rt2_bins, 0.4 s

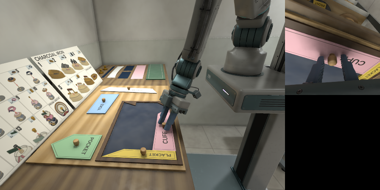R 411 219 33, 35 20 -92, -49 87 1, 33. Base. Camera 443 680 369, 9 -90 -42, -100 -9 -3

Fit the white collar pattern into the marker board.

0 129 126 149 128 128 128 140 128 128 128
